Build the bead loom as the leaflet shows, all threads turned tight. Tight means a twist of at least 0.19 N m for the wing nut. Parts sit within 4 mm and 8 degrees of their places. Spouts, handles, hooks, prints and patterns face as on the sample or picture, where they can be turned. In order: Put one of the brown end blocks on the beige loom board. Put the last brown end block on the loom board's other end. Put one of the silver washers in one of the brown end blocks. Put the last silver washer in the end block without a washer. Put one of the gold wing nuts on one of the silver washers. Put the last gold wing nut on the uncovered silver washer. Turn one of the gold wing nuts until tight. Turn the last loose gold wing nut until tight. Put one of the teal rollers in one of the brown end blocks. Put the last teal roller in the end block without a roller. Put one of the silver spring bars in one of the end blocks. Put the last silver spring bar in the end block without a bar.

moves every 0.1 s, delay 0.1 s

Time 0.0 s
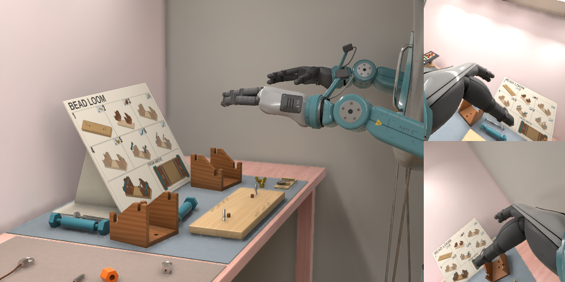C512 R548554717416515448447500585096t515488623i521606624m504606625e668561698 L518554590451523584586529542096t515512623i521394624m504394625e624568526

hold
R501501499500501499500
R502504499500504496500
R503507499500508493500
R504511499501511490500
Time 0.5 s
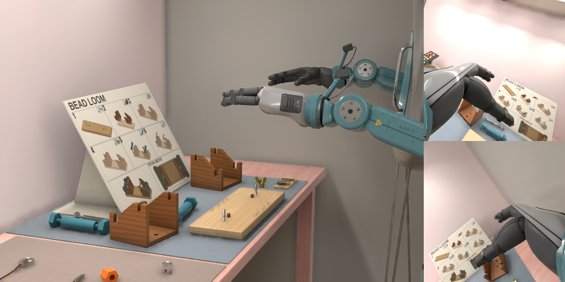C512 R549556716414520452452502588096t515488623i521606624m504606625e667565691 L518554590451523584586529542096t515512623i521394624m504394625e624568526

R505513499501513488500
R505514500500514487500e484514463
R505514500500514487500e486510471
R505514499501514487500e489507478
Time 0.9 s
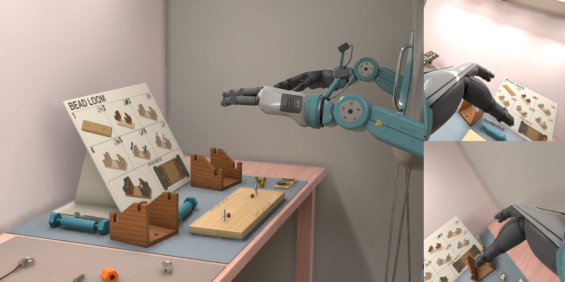C512 R551562717412535469470509595096t515488623i521606624m504606625e660571676 L518554590451523584586529542096t515512623i521394624m504394625e624567526

R505514499501514487500e489505483
R505513499501515487500e488504486
R504514499501515487500e487504489
R504514500501514487500e486503493
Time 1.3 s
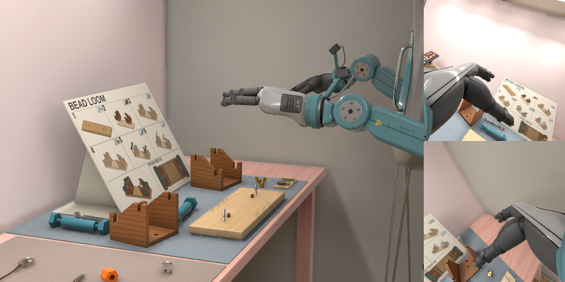C512 R553569717415552488493512599096t515488623i521606624m504606625e656573670 L518554590451523584586529542096t515512623i521394624m504394625e624568526

R504514500501514487500e485502496
R504514500500514487500e484502499
R504514499500514487500e483502502
R504514499501514487500e482501505
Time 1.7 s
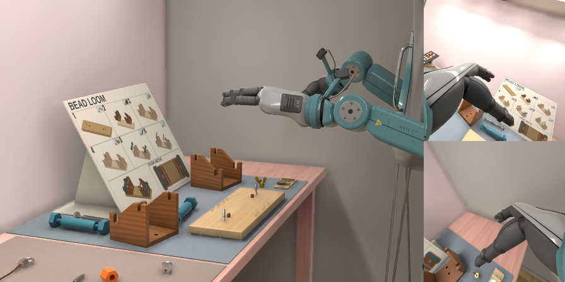C512 R555574718424564502512511599096t515488623i521606624m504606625e651573669 L518554590451523584586529542096t515512623i521394624m504394625e624567526

R503514500501514487500e481500507
R503514500500514487500e479500509
R503514500500514487500e479499511
R503514500501513487500e479499507
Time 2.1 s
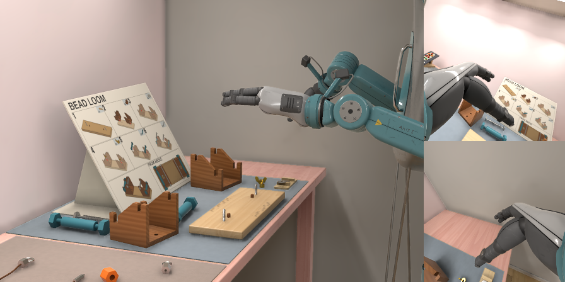C512 R557581718441579518536506593096t515488623i521606624m504606625e641574673 L518554590451523584586529542096t515512623i521394624m504394625e624568526

R503511500501511489500e481499501
R502508499500508493500
R501505499500504496500
R500502500
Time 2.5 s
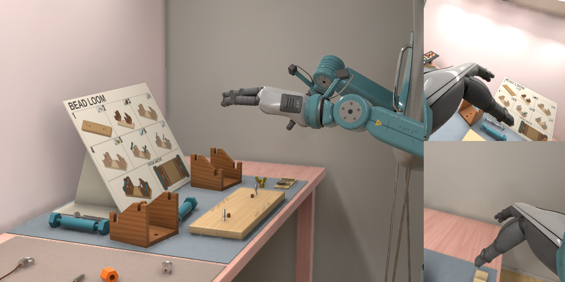C512 R558585718453584526548500588096t515488623i521606624m504606625e635573672 L518554590451523584586529542096t515512623i521394624m504394625e624568526

hold
hold
hold
B503504499
B512513496
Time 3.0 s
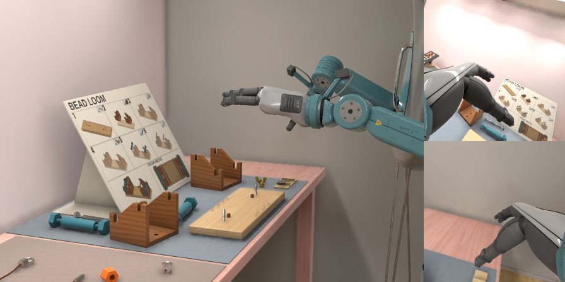C512 R558585718453585526548500588096t515488623i521606624m504606625e635573672 L518554590451523584586529542096t515512623i521394624m504394625e624568526

B523525492
B531534489
B535538488
B533536489
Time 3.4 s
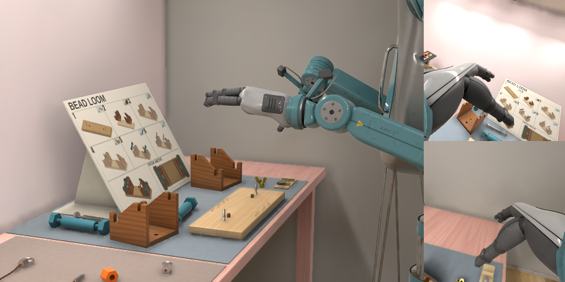C512 R547585712454585527550500587096t515488623i521606624m504606625e621573663 L504554586453523585587529540096t515512623i521394624m504394625e606568518

B527529491
B517518494
hold
hold
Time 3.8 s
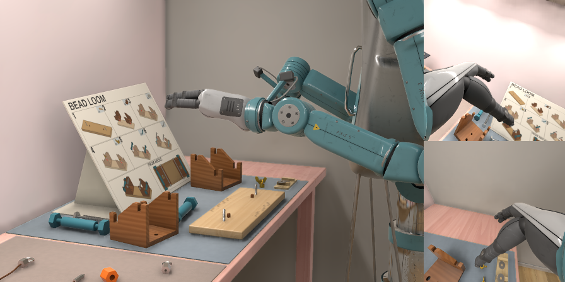C512 R536585707455585528552499585096t515488623i521606624m504606625e611573658 L490554581456523587588529537096t515512623i521394624m504394625e593568512

hold
hold
hold
hold
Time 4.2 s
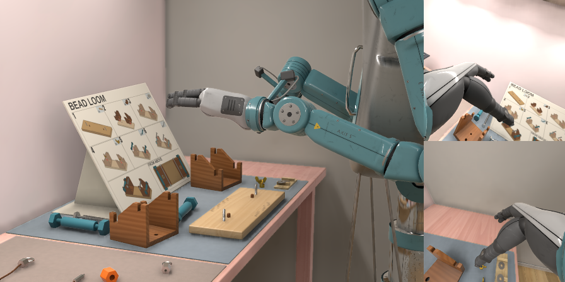C512 R537585708455585528552500585096t515488623i521606624m504606625e612573658 L491554582456523587588529537096t515512623i521394624m504394625e594568513

hold
Ri500501500
Rt500495498i500506497m500503498
Rt497487494i500514492m500510494
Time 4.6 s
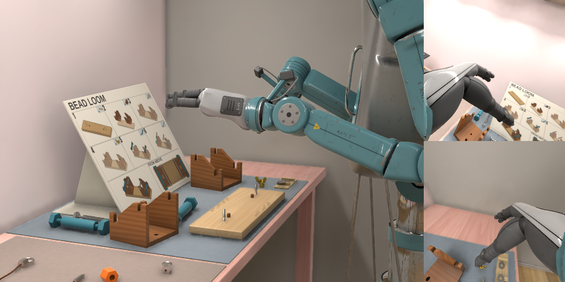C512 R537585708455585528552500585096t515488623i521606624m504606625e612573658 L491554582456523587588529537096t515512623i521394624m504394625e594568513

Rt500481488i500523485m500518488
Rt501480486i500520485m500519487
Rt499487489i500513488m500512490
Rt498494493i500506493m500508493
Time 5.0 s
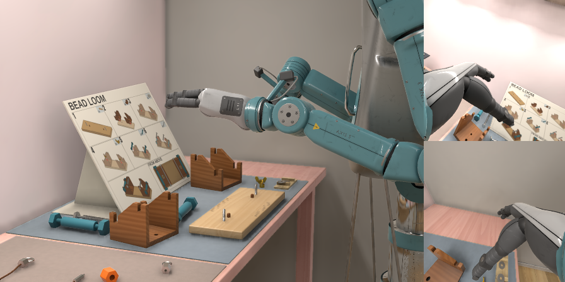C512 R537585708455585528552500585096t515468611i521626612m504625613e612573658 L491554582456523587588529537096t515512623i521394624m504394625e594568513

hold
Rm500503498
R497500499t502503503i500495504m500496504
R489498495t502509508i500490509m500490509
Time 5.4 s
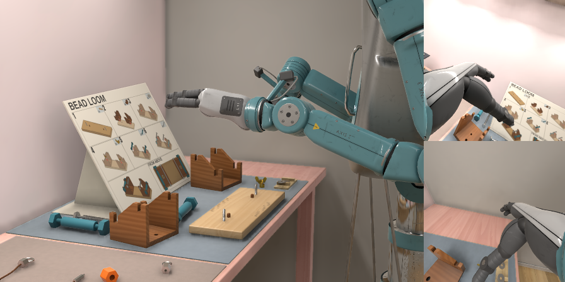C512 R537585708455585528552500585096t513464606i521630607m504630608e612573658 L491554582456523587588529537096t515512623i521394624m504394625e594568513

R479496491i500498502m500499501
R466494485t501499499i500499501m500499501
R456493481t501501501i500496503m500496503
R451492479m500495504e455487497
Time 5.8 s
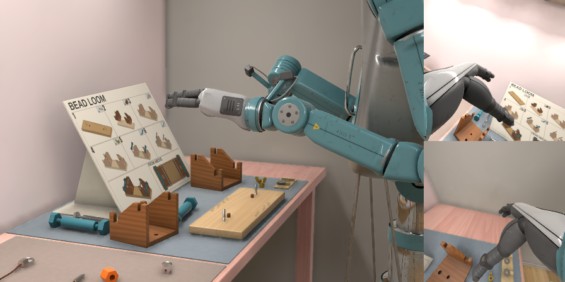C512 R527584703455585528552500585096t515470612i521625611m504626613e599571655 L491554582456523586588529537096t515512623i521394624m504394625e594568513

R452493480t500503502m500495504e458484508
R459499484t500503501e466485513
R469508489499500500500t500502502e476488508
R481520494t500502501i500499500m500499500e488494501
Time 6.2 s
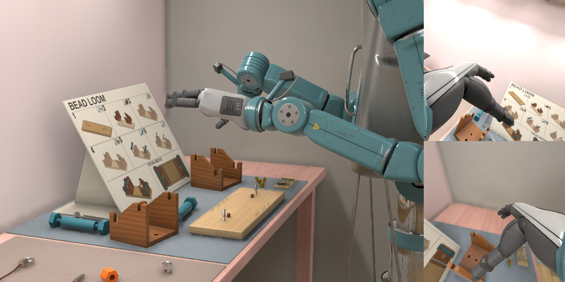C512 R510582696455585528552499585096t515472613i521620616m504620617e587566658 L491554582456523586588529538096t515512623i521394624m504394625e594568513

R490526498
R496526501t500501500
R498520501t500507503i500493503m500496501
R499510500t500498499i500501500m500501500
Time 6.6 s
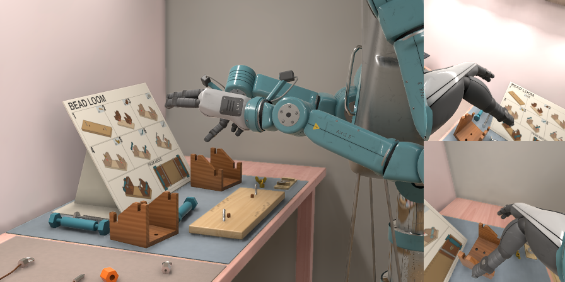C512 R504592695455585528552500585096t516475615i521618616m504619617e584565658 L491554582456523587588529537096t515512623i521394624m504394625e594568513

R500503500t500499500i500501500m500501500
hold
hold
hold
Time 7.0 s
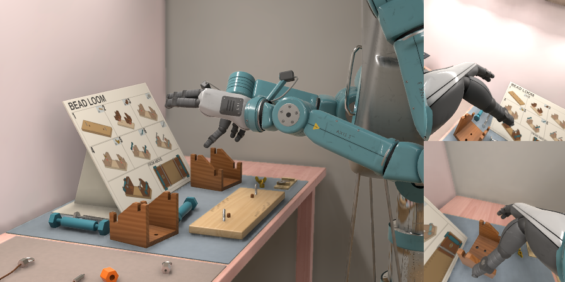C512 R504594695455585527552500585096t515475615i521618617m504619617e584565658 L491554582456523587588529537096t515512623i521394624m504394625e594568513

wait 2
R498506501
R496513501
R494518501e497498505
R495520502e497497510
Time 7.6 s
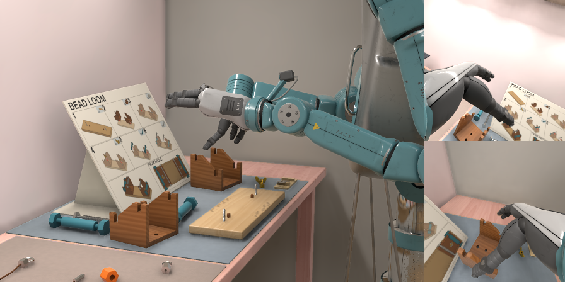C512 R503597695455585527552500585096t515475615i521618617m504619617e583565658 L491554582456523587588529537096t515512623i521394624m504394625e594568513

R496519503e497497508
R496518503
R496514502
R497509501
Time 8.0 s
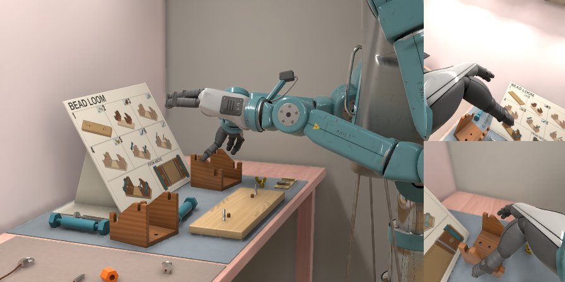C512 R501605697455585528552500585096t515475615i521618617m504619617e582564660 L491554582456523587588529537096t515512623i521394624m504394625e594568513

R499504501
R500502500
hold
hold
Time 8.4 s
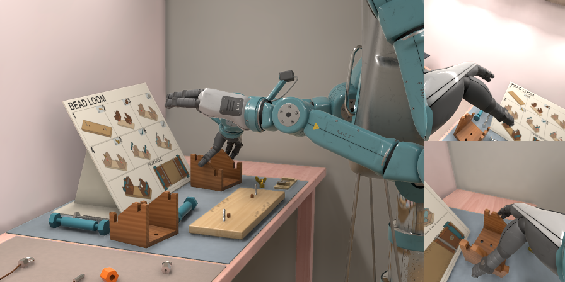C512 R501607697455585527552500585096t515475615i521618617m504619617e582563660 L491554582456523587588529537096t515512623i521394624m504394625e594568513

hold
Rt500504502i500495503m500495503
Rt500505503
Ri500495504m500495504
Rt500503502i500496503m500495503
Ri500495503m500495503
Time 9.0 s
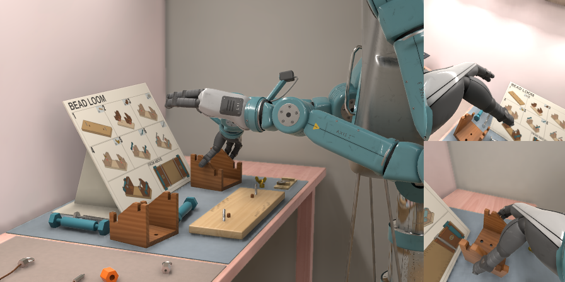C512 R501607697455585527552500585096t515479618i521614620m504615621e582563660 L491554582456523587588529537096t515512623i521394624m504394625e594568513

Rt500502501i500492504m500494503
Rt500502501i500498501m500495503
Rt500503501i500499500m500495502
Rt500501500m500495501
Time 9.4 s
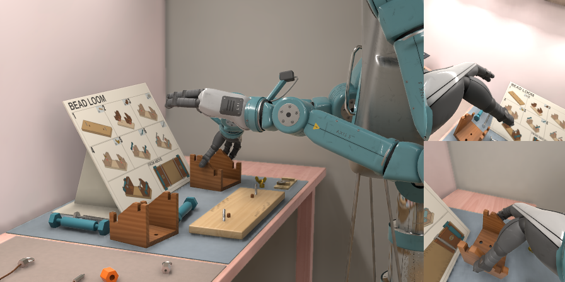C512 R501606697455585528552500585096t515480619i521610622m504608624e582563660 L491554582456523587588529537096t515512623i521394624m504394625e594568513

Rm500495500
Rm500495500
Rt500501500m500494500
Rt500501500i500499500m500499500
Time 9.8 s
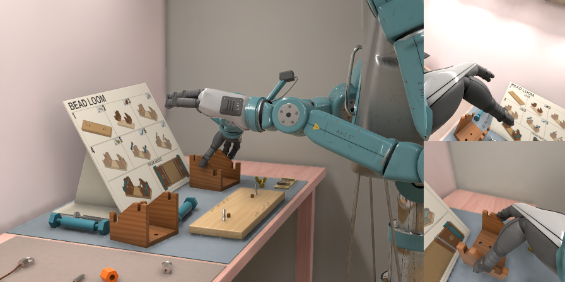C512 R501606697455585528552500585096t515479618i522609623m504603625e581563660 L491554582456523587588529537096t515512623i521394624m504394625e594568513

Rt500509503i499491503m500497501
Rt500519506i499486505m500494501
Rt500526507i499482505m500491501
hold
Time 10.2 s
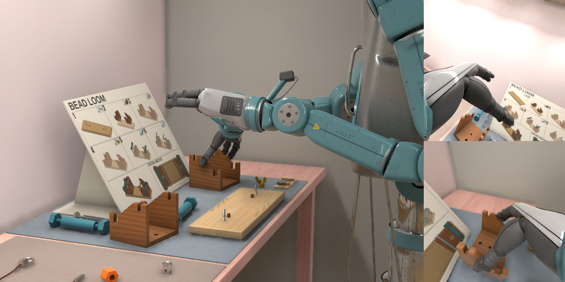C512 R500606696455585528552500585096t516482620i522607624m504603625e581563660 L491554582456523587588529537096t515512623i521394624m504394625e594568513

Rt499522505m500489501
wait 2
Lt500501500i500498500
Lt500507497i500492496m500495498
Lt498514492i500483490m500489493
Lt500520488i500480487m500480487
Lt502518487i500481485m500481486
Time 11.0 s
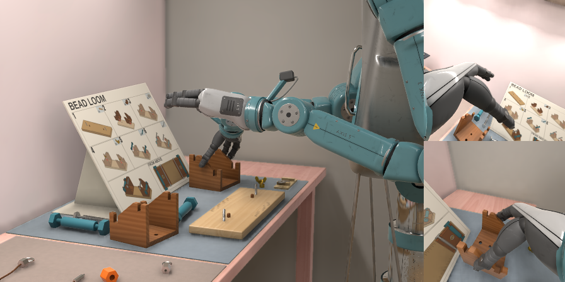C512 R500606696455585528552500585096t515482620i522607624m504603625e581563660 L491554582456523587588529537096t514521619i521386621m504387621e594568513

Lt500512490
Lt502506494i500494493m500493494
Lt500502497
Lt498501499
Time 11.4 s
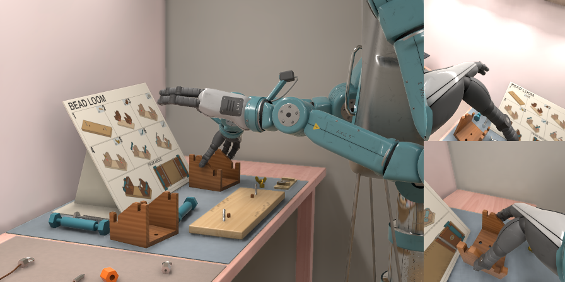C512 R500606696455585528552500585096t515482620i522607624m504603625e581563660 L491554582456523587588529537096t516536607i521371608m504370609e594568513

R500498502 L499501501499501501500t499495505i500506506m500507506
R500492502500499500500 L498502501497504502500t500489509i500511509m500511509
R500482501500497500500 L496503501495507505500t501491506i500504502m500503501
R501472500500492500500 L493504500492510507500t500500499i500503502m500502501
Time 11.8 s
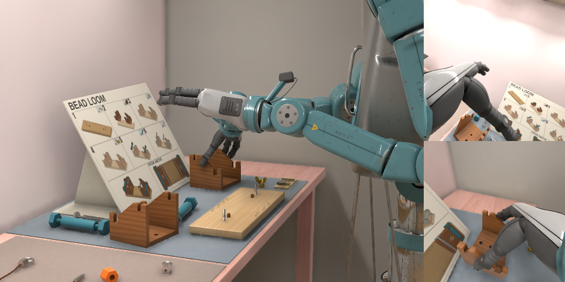C512 R501604697455585527551500586096t515483620i521607624m504603625e582564661 L491554582458525587589532533096t515530613i521377613m504377615e590567508

R502468498500488500500 L492506500491511508500t500500499i500503502m500503502
R502470496500484500500 L492507500490512509500t500501500i500503503m500504504
R503477491500481500500e520505518 L492507501489513509500t500498502i500503503m500504503
R505485488500480500500t499520504m501487501e521503524 L492506501489514509500
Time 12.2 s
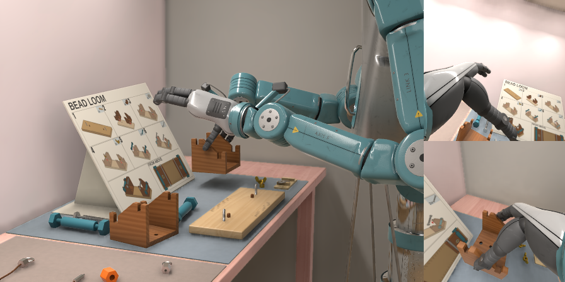C512 R501592695450585518534500594096t515483620i521607624m504603625e589566666 L488557583469532590588546514096t515529613i521380615m504379616e576560494

R506492485500481500500e522502524 L492506501489513509500t500498502i500501501
R506494485500481500500e521503515 L492506501490513509500t500497502i500503501
R506494485500481500500e520504508 L492506501490513509500t500489505i500510504m500506502
R505493485500481500500 L492506501489513509500t500499500i500500499m500500501
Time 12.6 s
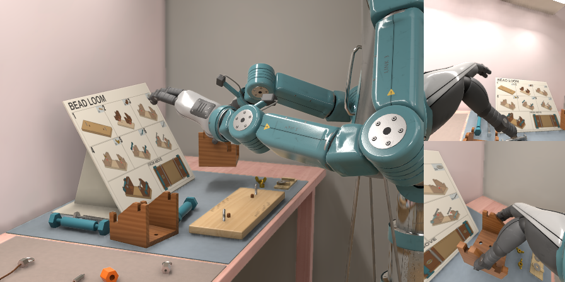C512 R503588689447585504507500600096t515483620i522607624m504603626e598567672 L485560583481542589581558490096t515526615i521382617m504380617e560550484

R505493485500481500500 L492507502489513509500i500497499m500499500
R505493485500480500500 L492506502489513509500t500504498
R505493485499481500500 L492506502490513509500
R505493485499481500500 L492506501490513509500
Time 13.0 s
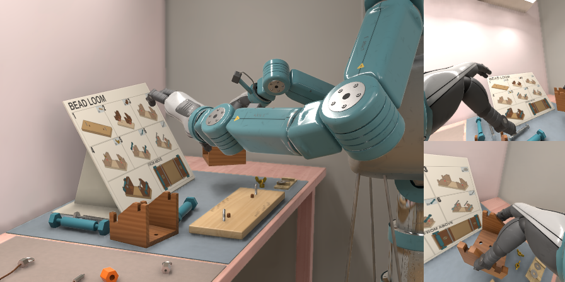C512 R505585682448585489479500598096t515483620i522607624m504603626e605567678 L482563584491554584569564466096t515525615i521381616m504381617e545539481

R505493485500481500500 L492506501489513509500
R505493485500480500500e511493520 L492506502489513509500
R504494485500481500500e510492520 L492506502489513509500
R504493486499481500500 L493506502489513508500
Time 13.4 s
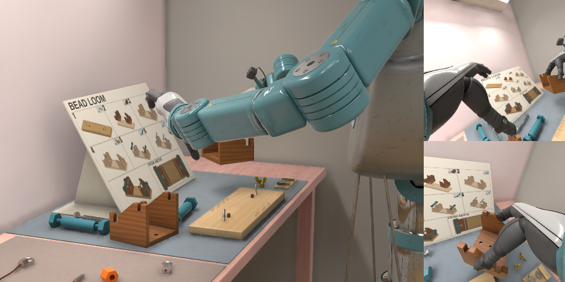C512 R508583675454585475453500588096t515483620i522607624m504603626e609565685 L479566584498565576551566445096t515525615i521381616m504380617e534531483

R504493485499481500500 L493506502489513509500
R504493485500481500500 L493506502490513509500
R504493485500481500500 L493506503490513509500
R504493485500480500500 L493506503489513509500
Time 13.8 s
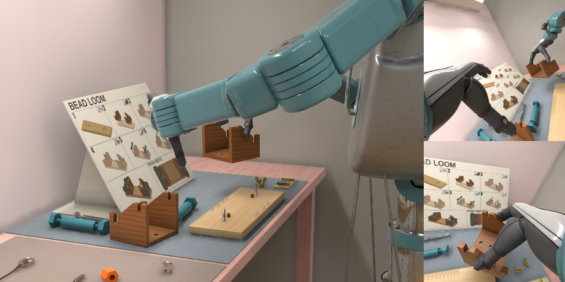C512 R509580668462585464431500572096t515483620i522607624m504603626e612561691 L476569585502576565531562428096t515525615i521381616m504380617e526527487

R504496486500481500500 L493507503489513509500
R503502488499483500500t499519504i499482505 L493507502489513509500
R502512492499485500500 L493507502489513509500
R500522496500486500500 L493506503489513509500
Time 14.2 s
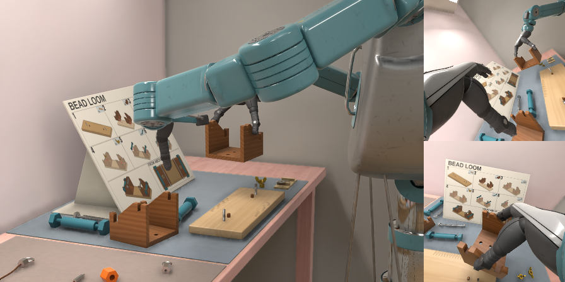C512 R511580662473585455414500552096t515483620i522607624m504603626e612557697 L474573585503585552508552415096t515525615i521381616m504380617e519524493

R500527499500488500500 L493506503489513509500
R500525501500490500500 L493506503489513509500
R500518500500494500500 L494506503490513509500
L494507503490513509500
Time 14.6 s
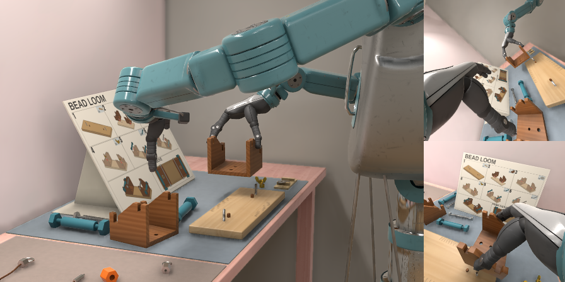C512 R511590661481585451407500537096t515483620i522607624m504603626e613556698 L471576586500592538485538409096t515525615i521381616m504380617e514522500

L494507502490513509500
L494507502489513509500
L494508503489512509500
L495511503490512509500
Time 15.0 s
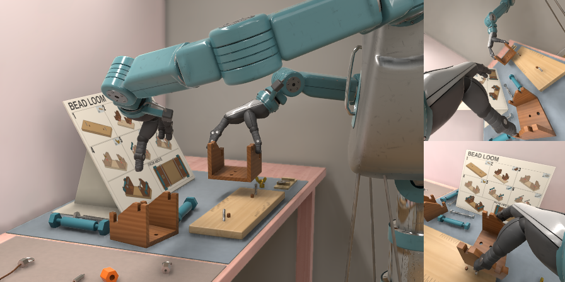C512 R511591661481585451407500536096t515483620i522607624m504603626e613556698 L468579586493597525464521409096t515525615i521381616m504380617e509520508

L496517502491511508500
L498525502492509507500
L499528502494508505500
Rt499518504 L500525502495506504500
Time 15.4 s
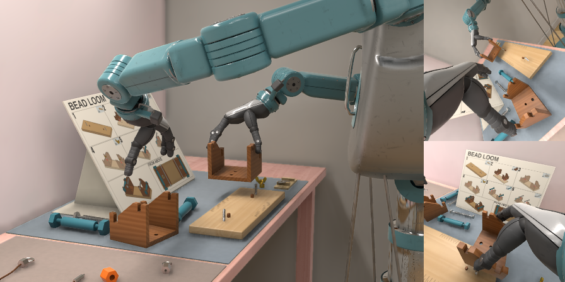C512 R511591661481585451407500536096t515483620i522607624m504603626e613556698 L466587587485598514450505414096t515525615i521381616m504380617e507522515

L500517501496504503500
hold
hold
hold
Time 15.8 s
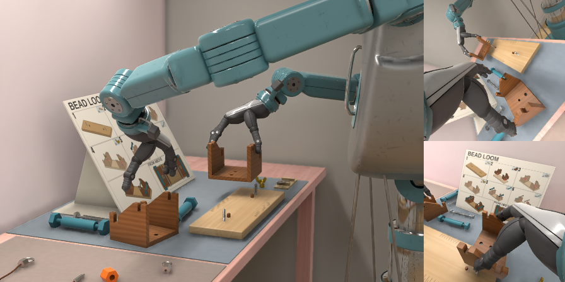C512 R511591661481585451407500536096t515482620i522607624m504603626e613556698 L466593587483598511445500416096t515525615i521381616m504380617e507523517

R507500496499500501500
R515500492498500501500e514499503
R522500488498500501500 L500500500
R524500486498501501500
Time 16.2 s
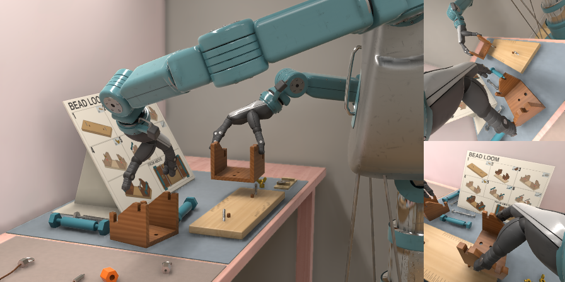C512 R515591659480584449407500536096t515482620i522607624m504603626e618556698 L466593587483598511445500416096t515525615i521381616m504380617e507523517

R522501487498501501500
R518502490498500501500
R511504494
R504506498499500500500
